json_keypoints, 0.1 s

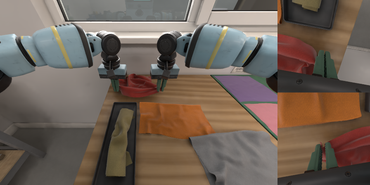R 613 -108 846, 1 1 -100, -4 100 1, 10. L 615 111 845, 0 1 -100, 5 100 1, 2. Base. Head 0 42. Camera 246 0 1150, 74 0 -67, 0 -100 0
{"right": {"points": [611.7, -108.8, 966.2, 613.4, -122.8, 846.1, 612.2, -93.2, 846.3]}, "left": {"points": [614.9, 109.5, 964.9, 615.4, 121.8, 845.0, 614.2, 100.1, 844.8]}, "base": [0.0, 0.0, 0.000], "head": [-0.002, 0.733]}

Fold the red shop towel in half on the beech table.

{"right": {"points": [610.7, -108.8, 959.2, 612.3, -120.5, 839.1, 611.3, -95.4, 839.3]}, "left": {"points": [611.9, 114.5, 958.9, 612.1, 125.9, 839.0, 611.4, 105.9, 838.8]}, "base": [-0.1, -0.2, 0.000]}
